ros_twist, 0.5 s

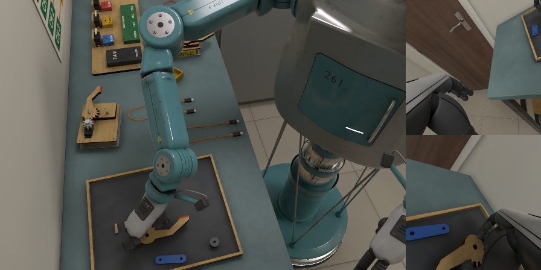R 603 -204 26, 0 0 -100, 98 -22 0, 26, tips 17 19 107, 16 75 107, 6 45 63. L 393 194 150, 0 0 -100, -100 0 0, 96, tips 15 12 123, 21 -106 124, 4 -106 125. Base. Camera 742 67 814, -46 -36 -81, -62 79 0

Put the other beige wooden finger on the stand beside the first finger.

right_twist: {linear: {x: 0.000, y: 0.000, z: 0.027}, angular: {x: 0.00, y: 0.01, z: 0.00}}
right_gripper: {position: 0.010}
right_thumb: {thumb_x: 0.000, thumb_y: 0.000, thumb_z: 0.000}
right_index: {index_x: 0.000, index_y: 0.000, index_z: 0.000}
right_middle: {middle_x: 0.000, middle_y: 0.000, middle_z: 0.000}
left_twist: {linear: {x: 0.000, y: 0.000, z: 0.000}, angular: {x: 0.00, y: 0.00, z: 0.00}}
left_gripper: {position: 0.096}
left_thumb: {thumb_x: 0.000, thumb_y: 0.000, thumb_z: 0.000}
left_index: {index_x: 0.000, index_y: 0.000, index_z: 0.000}
left_middle: {middle_x: 0.000, middle_y: 0.000, middle_z: 0.000}
cmd_vel: {linear: {x: 0.000, y: 0.000}, angular: {z: 0.000}}
